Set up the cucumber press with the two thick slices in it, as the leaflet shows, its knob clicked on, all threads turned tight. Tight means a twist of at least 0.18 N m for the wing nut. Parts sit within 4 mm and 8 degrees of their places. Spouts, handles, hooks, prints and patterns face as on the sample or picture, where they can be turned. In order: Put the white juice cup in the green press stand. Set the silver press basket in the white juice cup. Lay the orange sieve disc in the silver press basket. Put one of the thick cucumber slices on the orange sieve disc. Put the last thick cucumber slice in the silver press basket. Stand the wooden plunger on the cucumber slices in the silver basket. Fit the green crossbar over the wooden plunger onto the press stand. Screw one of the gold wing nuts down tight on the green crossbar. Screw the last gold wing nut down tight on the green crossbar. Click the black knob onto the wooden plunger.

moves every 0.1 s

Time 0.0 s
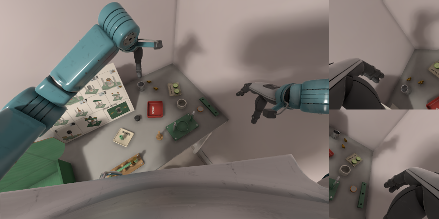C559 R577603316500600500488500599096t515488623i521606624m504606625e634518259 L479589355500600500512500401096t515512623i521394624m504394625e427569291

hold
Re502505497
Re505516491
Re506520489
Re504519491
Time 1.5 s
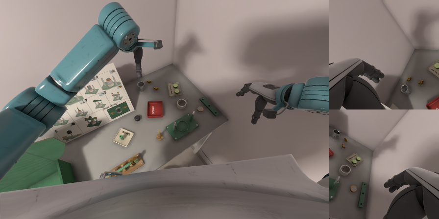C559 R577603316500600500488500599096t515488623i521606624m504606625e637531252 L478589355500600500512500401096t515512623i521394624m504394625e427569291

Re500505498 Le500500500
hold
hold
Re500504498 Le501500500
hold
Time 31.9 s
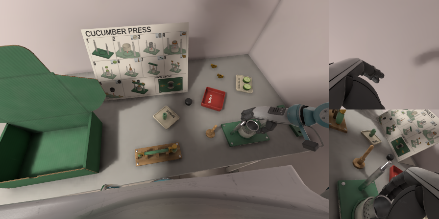C559 R587622305500600500424500565040t516518624i521573625m504573625e630564225 L472488359505590543489543411096t515512623i521394624m504394625e424509293

R501473500t500499500i500502500m500502500
R502462501t500499500i500502500m500502500
R509455504500503500500t500497500i500504500m500504500
R519456507500508500500t500493500i500508500m500508500
R532472513500515500500
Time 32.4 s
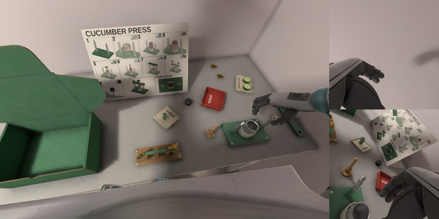C559 R591602307500600500428500569050t516514625i521579626m504579626e632561224 L472488359505590543489543411096t515512623i521394624m504394625e424509293

R543493518500521500500t499496500e500499497
R548510519500525500500i500502500
R548521518500526499500
R545527518501526499500
R542531517501525499500
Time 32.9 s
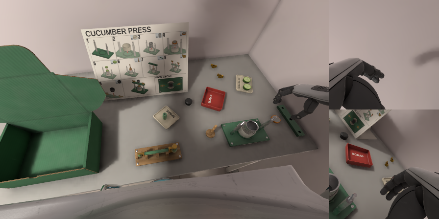C559 R615606316500600500464500593058t515510625i521583626m504583626e631563223 L472488359505590543489543411096t515512623i521394624m504394625e424509293

R536535515500522499500
R529537512500518499500
R517532507501510499500
R506525502
R501514500
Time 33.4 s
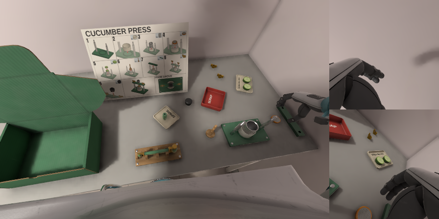C559 R627623321500600500489500599058t515510625i521583626m504583626e629567226 L472488359505590543489543411096t515512623i521394624m504394625e424509293

R500505500500500500500
hold
hold
hold
Rt500498500i499503500m500495498
Rt500491501i497511501m501481489
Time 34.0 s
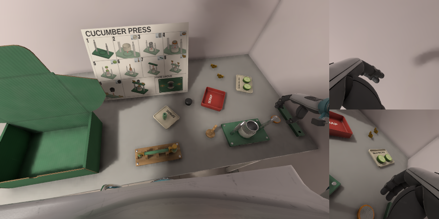C559 R627624321500600500489500599059t515509625i521584626m504582625e629568226 L472488359505590543489543411096t515512623i521394624m504394625e424509293

Rt500484500i495518500m502464468
Rt500482499i495517498m502468460
Rt500487498m502483464
hold
Rm500499492
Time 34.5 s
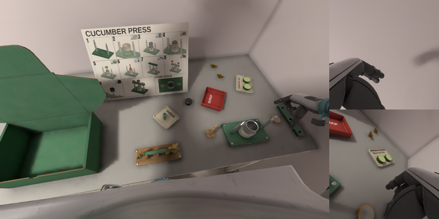C559 R627624321500600500489500599071t515488623i515605624m506543576e629568226 L472488359505590543489543411096t515512623i521394624m504394625e424509293

Ri500501500m500500497
Rt500507502i500498501
R500502500t501512501i500492501
R500504500t501515500i500488501
R500506500500501500500t500511497i500488499
R500508500t500509492i500488490
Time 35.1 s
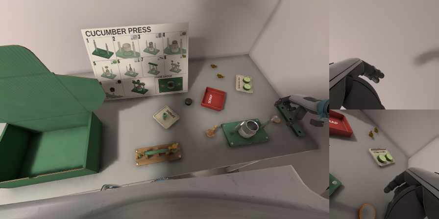C559 R627625321500600500489500599049t516504624i515592625m506544574e629568226 L472488359505590543489543411096t515512623i521394624m504394625e424509293

R500511499500501500500t500511485i500487483
R500512499500501500500t501510489i500492490
R500512500500501500500t500504499i500497499m500500499e500501501
R500511500500501500500t500502495i500499497m500500499
R500509499t500504494i500498498
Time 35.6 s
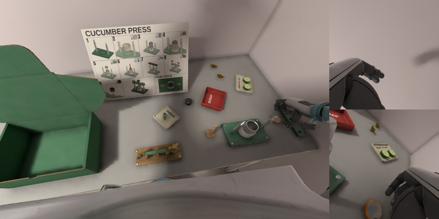C559 R627631321500600500491500600031t516515612i515579612m506544574e628570226 L472487359505590543489543411096t515512623i521394624m504394625e424509293

R500507500500501500500t500508493i501494497m500500498
R500506500t500510497i501491499m500500497
R500505500t500497500i500501497m500500501
R500505499
R500506500t500493501
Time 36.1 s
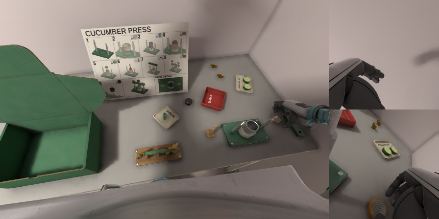C559 R627634321500600500492500600026t516519606i516576608m506543573e627571227 L472487359505590543489543411096t515512623i521394624m504394625e424509293

R500508500i500502500
R500508500
R500507500
R500505500
R500503500
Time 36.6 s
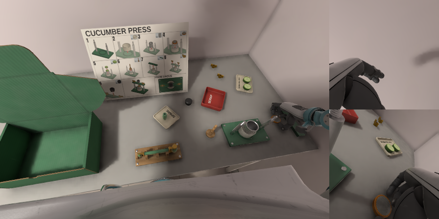C559 R627638321500600500492500600029t516516607i516578608m506544574e627572227 L472487359505590543489543411096t515512623i521394624m504394625e424509293

hold
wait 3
Rt500502500i500497500
Rt500505500i500495500
hold
Rt501504499i501495500
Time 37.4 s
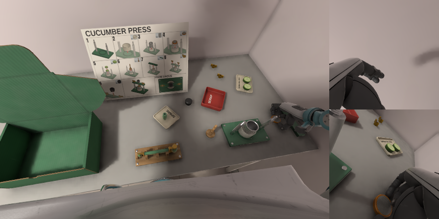C559 R627638321500600500492500600024t516520607i516574608m506544574e627572227 L472487359505590543489543411096t515512623i521394624m504394625e424509293

Ri501495500
Rt501502500i501495500
Rt500499500i500499499
Rt499501500i500498499m500500497
R500499500
